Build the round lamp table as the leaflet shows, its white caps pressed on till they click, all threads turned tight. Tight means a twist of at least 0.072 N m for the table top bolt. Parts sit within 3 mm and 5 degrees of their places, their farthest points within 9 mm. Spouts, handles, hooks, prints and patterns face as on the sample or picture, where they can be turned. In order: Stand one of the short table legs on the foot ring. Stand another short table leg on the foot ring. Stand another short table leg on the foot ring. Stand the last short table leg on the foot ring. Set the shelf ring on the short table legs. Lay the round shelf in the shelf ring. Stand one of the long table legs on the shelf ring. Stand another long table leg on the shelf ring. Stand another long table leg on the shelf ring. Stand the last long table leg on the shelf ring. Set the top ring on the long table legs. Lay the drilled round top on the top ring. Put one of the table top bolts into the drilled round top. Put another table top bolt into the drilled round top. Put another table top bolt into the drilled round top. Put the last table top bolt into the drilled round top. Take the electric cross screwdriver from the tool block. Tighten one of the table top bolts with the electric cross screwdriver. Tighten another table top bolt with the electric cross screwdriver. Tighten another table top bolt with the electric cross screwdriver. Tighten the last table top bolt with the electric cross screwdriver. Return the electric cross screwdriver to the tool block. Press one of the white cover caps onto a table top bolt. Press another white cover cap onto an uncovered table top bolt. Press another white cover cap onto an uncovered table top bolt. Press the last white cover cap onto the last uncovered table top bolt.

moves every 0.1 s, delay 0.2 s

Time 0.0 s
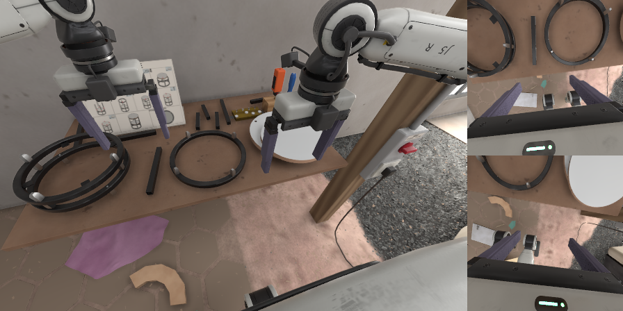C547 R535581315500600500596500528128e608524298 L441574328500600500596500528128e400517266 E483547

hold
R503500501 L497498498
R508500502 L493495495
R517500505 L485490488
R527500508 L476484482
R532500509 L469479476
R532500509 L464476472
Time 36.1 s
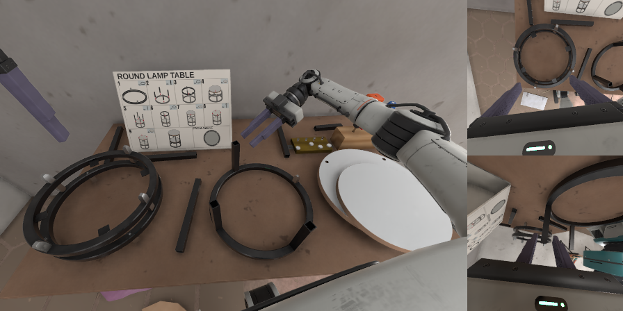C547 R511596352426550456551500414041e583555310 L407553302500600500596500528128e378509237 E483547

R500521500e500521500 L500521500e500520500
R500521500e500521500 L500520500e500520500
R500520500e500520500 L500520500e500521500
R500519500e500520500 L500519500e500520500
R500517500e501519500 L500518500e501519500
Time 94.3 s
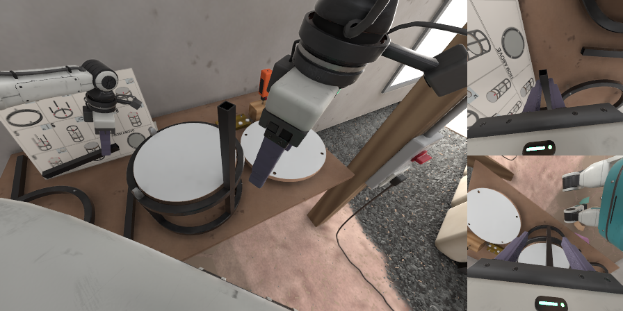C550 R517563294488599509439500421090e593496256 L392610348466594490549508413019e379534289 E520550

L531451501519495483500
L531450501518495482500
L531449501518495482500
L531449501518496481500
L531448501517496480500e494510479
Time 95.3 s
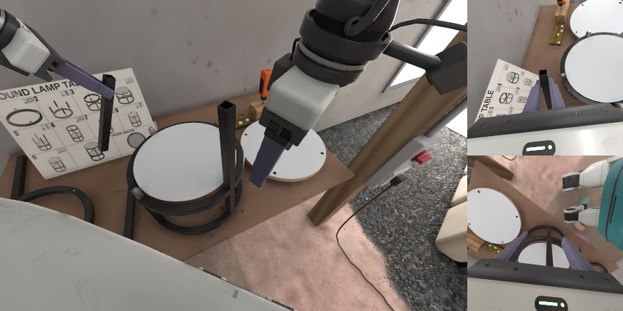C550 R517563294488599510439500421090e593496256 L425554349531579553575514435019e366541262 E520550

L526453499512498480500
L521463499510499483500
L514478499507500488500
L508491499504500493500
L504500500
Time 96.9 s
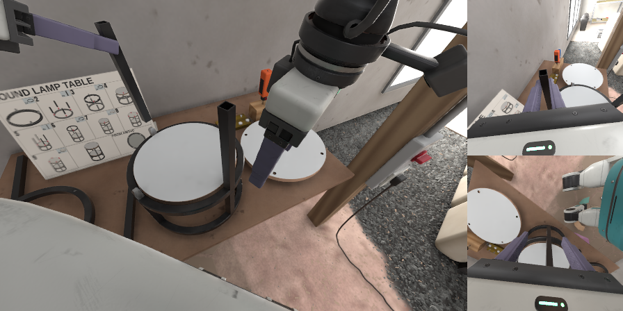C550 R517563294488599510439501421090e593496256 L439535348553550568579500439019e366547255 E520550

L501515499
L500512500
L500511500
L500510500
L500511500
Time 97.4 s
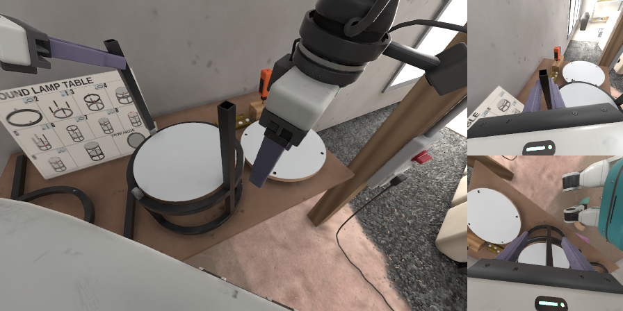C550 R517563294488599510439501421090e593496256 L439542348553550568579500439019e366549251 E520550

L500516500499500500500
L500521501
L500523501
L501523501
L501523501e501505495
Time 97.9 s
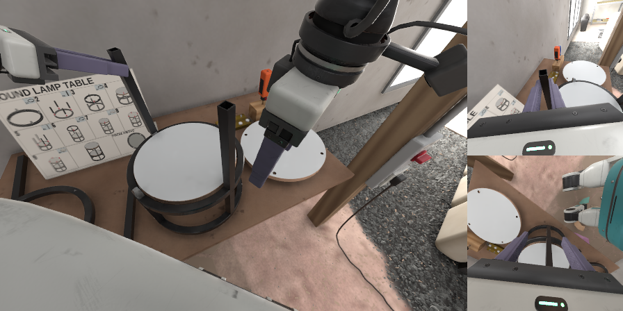C550 R517563295488599510439501421090e593496257 L438546348553548569579500439019e366551248 E520550

L501520501e501505497
L500519501
hold
hold
L501520501
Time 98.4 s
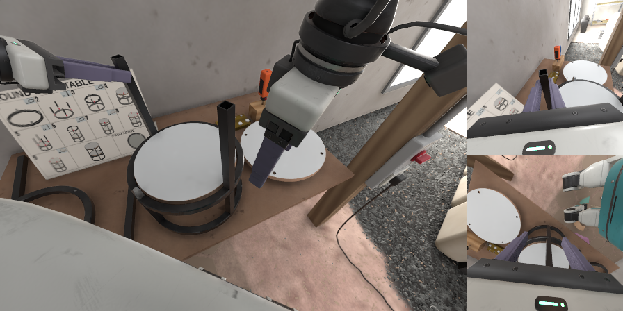C550 R517563295488599510439501421090e593496257 L438548348554547570579501439019e366553246 E520550

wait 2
E509500
E532500
E559500
E575500
E569500
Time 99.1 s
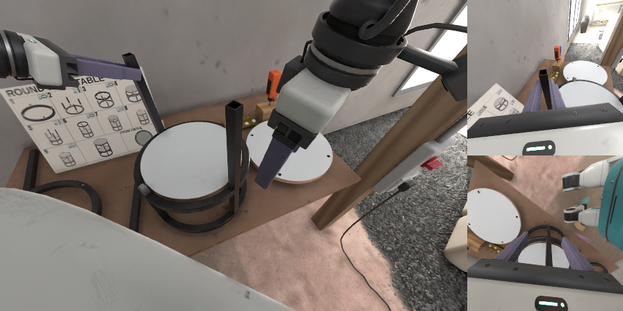C550 R524563292489599511431501428090e596496247 L452548354561547564572501431019e369553260 E526550

hold
hold
hold
hold
hold
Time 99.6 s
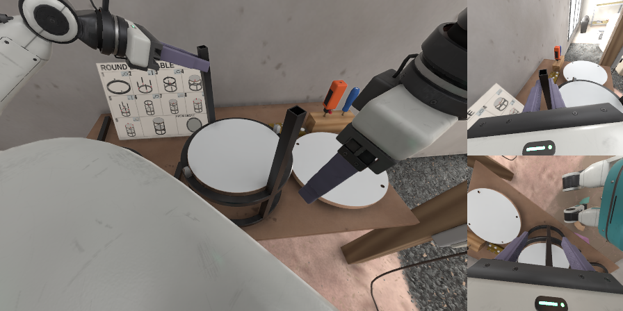C550 R539563285492599513416501446090e597496223 L483548362575547548554501416019e380553291 E540550

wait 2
L501511501
L501504501496500503521
L501502500
L500502499
hold
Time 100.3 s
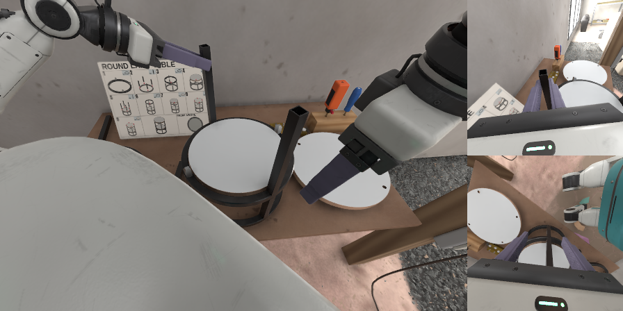C550 R539563284492599513416500446090e597496222 L484548362574548547554500416019e381552292 E540550

hold
hold
L499500499
L497498498
L494495496
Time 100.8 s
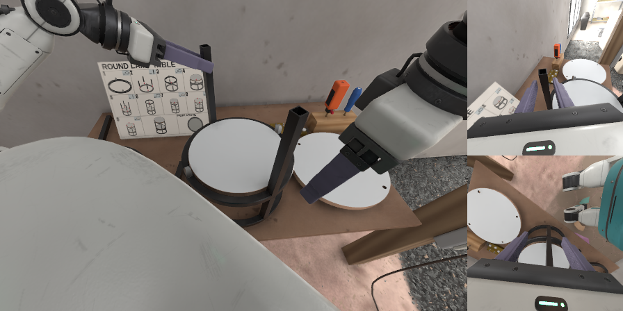C550 R539563284492599513416501446090e597496222 L484548361573550546553499415040e381551292 E540550

L489490493
L483486490500500500497
L478487491500499501500e500509493
L474492495499497501500
L467504502496493502500
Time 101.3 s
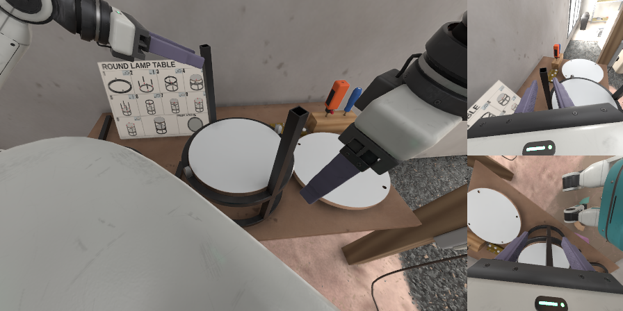C550 R539563284492599513416500446090e597496222 L476543358573550547554500416040e380554289 E540550

L460517509495490503500
L455527513494488503500e497512476
L452532515494487503500e498513475
L450535515494486503500e498510474
L450536515494485504500e498507475
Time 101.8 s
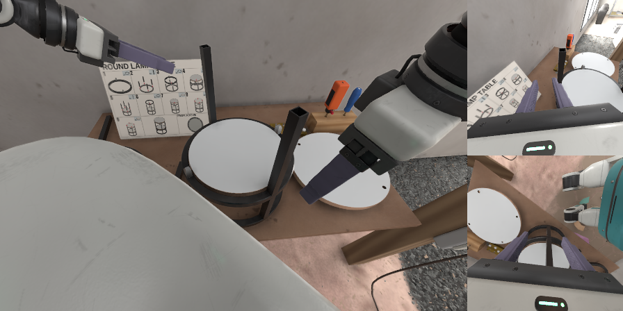C550 R539563284492599513416500446090e597496222 L454552362561558554569495428037e379560278 E540550

L450535515495485504500e499505478
L450535515495485503500e499504479
L449534515496485503500e500504482
L449534515496485503500e500503485
L450534515497484503500e501503488
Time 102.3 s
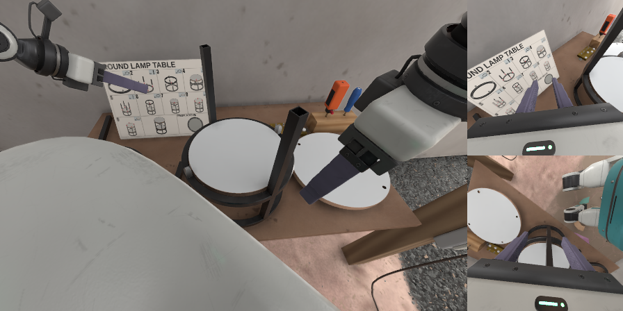C550 R539563284492599513416500446090e597496222 L427571370541566562586493450037e378563266 E540550

L450534514497484502500e501503491
L450534514497484502500e501503494
L449534514498484503500e502504497
L449533515499484503500e502504499
L450533514499484502500e502505502
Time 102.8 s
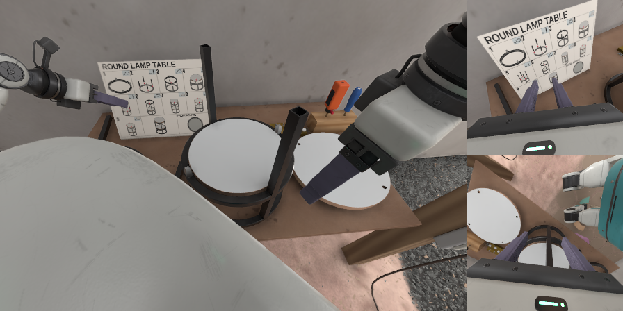C550 R539563284492599513416501446090e597496222 L399590379519571568597495477037e379565262 E540550

L450533514499484502500e502506505
L450533515500484502500e503506508
L450532515501484502500e504507511
L451532514501485502500e504508513
L458530512501487502500e504508514
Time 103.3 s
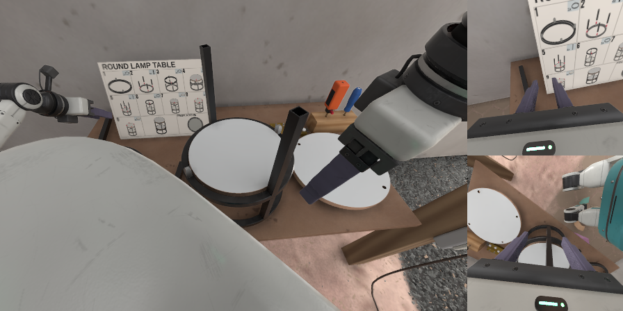C550 R539563284492599513416501446090e597496222 L371609386497572569600498507037e380568265 E540550

L466526510501489502500e505507513
L478521507501492501500
L489516505
L496510504
L499505502
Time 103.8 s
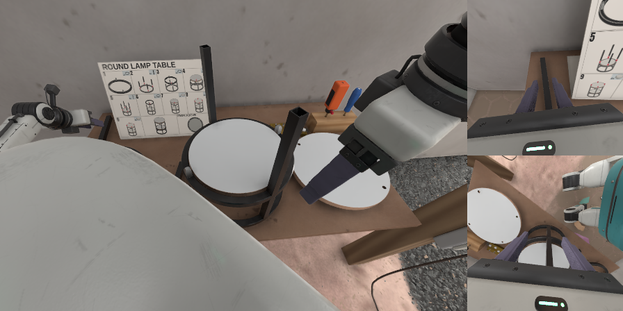C550 R539563284492599513416501446090e597496222 L356622391484571568597500523037e383572271 E540550

L501502501
L501501500500499500500
hold
hold
hold
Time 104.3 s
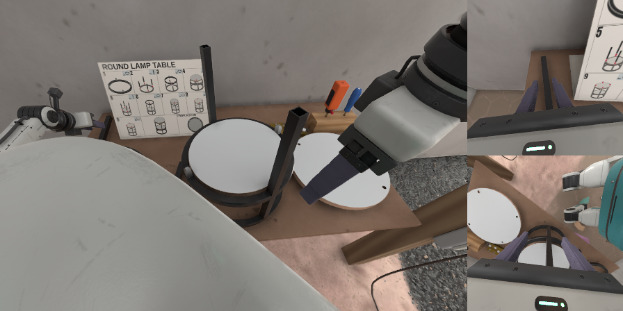C550 R539563284492599513416501446090e597496222 L355624391483571568597500524037e383572272 E540550

L500507501
L500515503
L500521504
L500522503
L499518502
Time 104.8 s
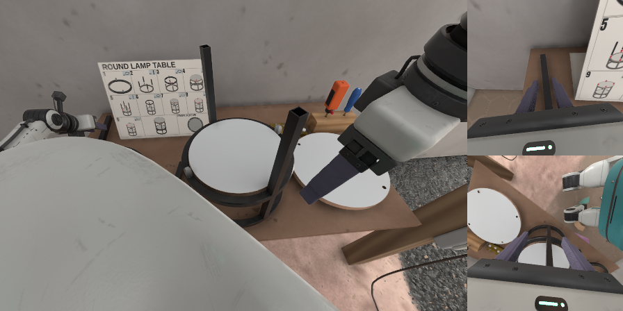C550 R539563284492599513416501446090e597496222 L355630392483571568597500524037e384573274 E540550

L499511501501500500463
L500505501
hold
hold
hold
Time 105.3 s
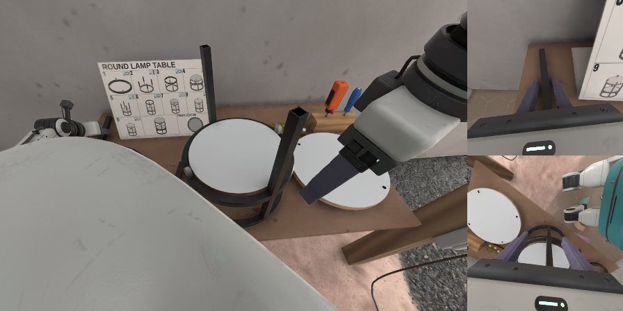C550 R539563284492599513416501446090e597496222 L355635393483570569597500524019e385575275 E540550

hold
L500499500
L500495500
L500490500
L501480499499500500500e497496497
L503472495498500499500
L507462491496499497500
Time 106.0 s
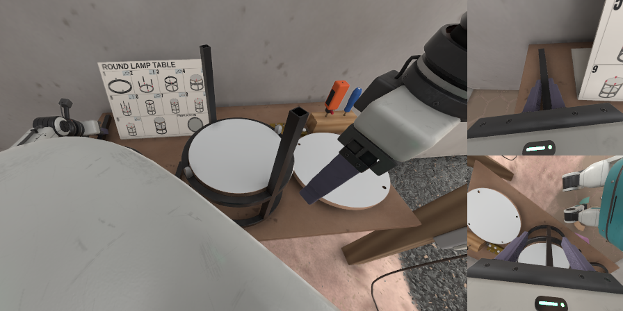C550 R539563284492599513416501446090e597496222 L355632393483571568597500524019e384574274 E540550

L511456486494498496500
L515453481491498494500e490480496
L519452477489498493500e492481500
L523453475489498492500
L526455473489497492500
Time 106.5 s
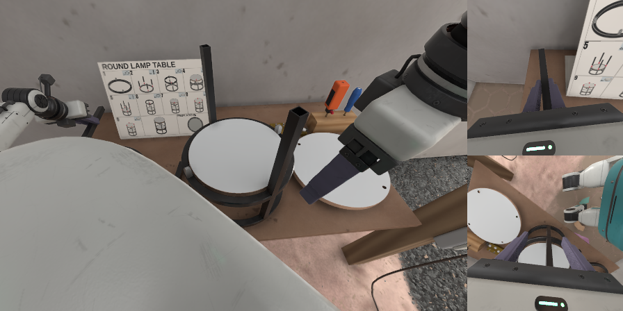C550 R539563284492599513416500446090e597496222 L361610385487580559596496527019e379564272 E540550

L531458472488497492500
L535461471488497492500e497486510
L538464470488498492500e499490512
L541468469488498492500e497484509
L544471468488498492500e494471504
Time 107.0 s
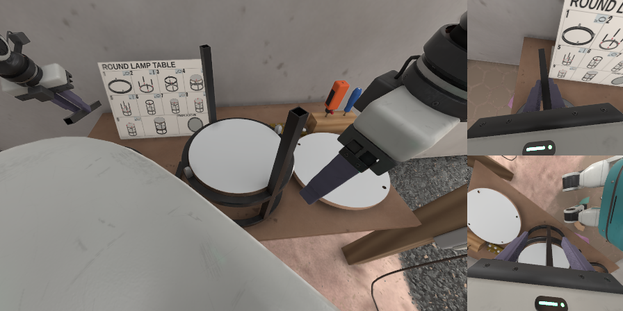C550 R539563284492599513416500446090e597496222 L377587370497592540593489534019e377556275 E540550

L545473468488498492500e493462499
L547475468487498492500e495461500
L548476468487498492500e497460501
Re500498500 L549477468487498492500e499459500
L549477467487497491500e502458500
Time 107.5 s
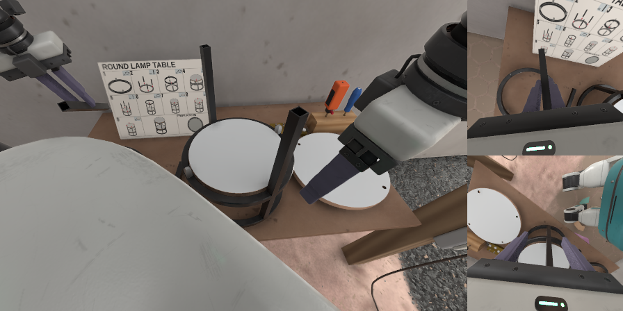C550 R539563284492599513416501446090e598496223 L400573353508598519590485540019e374537276 E540550

L550478468487497491500e504461500
L550478468486497491500e507459501
L551479469485498491500e509466508
L553480469484498491500
L554482469482499492500
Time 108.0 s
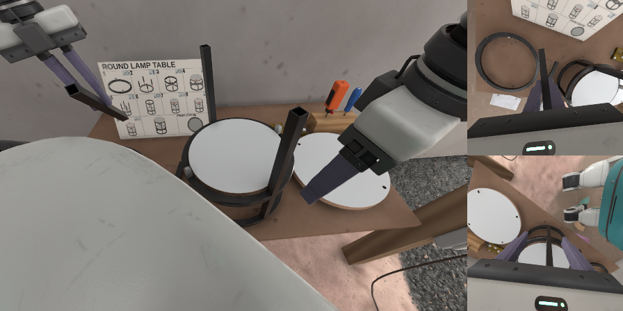C550 R539563284492599513416501446090e597496222 L427561335521598495586484549019e377516277 E540550

L553482469480499492500
L554483470478500492500
L554483471477501492500
L549486475478501493500
L542490479481501494500
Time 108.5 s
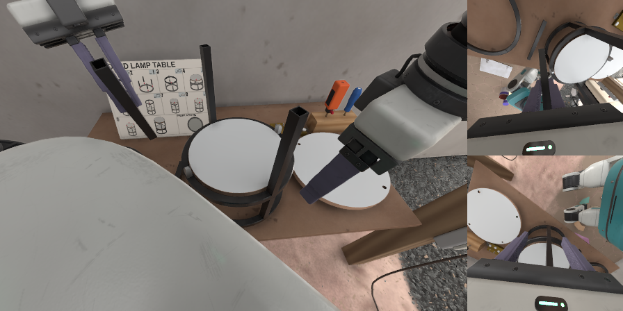C550 R539563284492599513416501446090e597495222 L455551318533586462584492554019e383517296 E540550

L530497485486501496500
L518502491492500497500
L508503497
L502503500
L500502500499500500500
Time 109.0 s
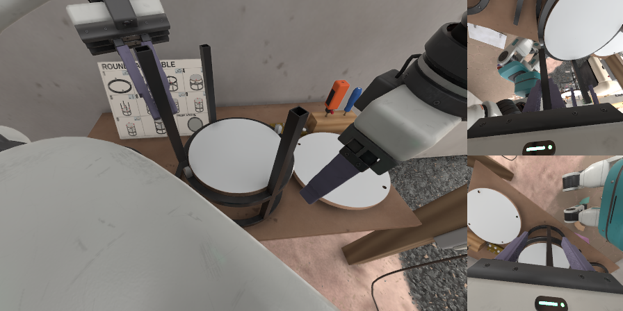C550 R539563284492599513416501446090e597495222 L472549309537571440585500553019e389524307 E540550

hold
hold
L500505501
L499511501
L499515500
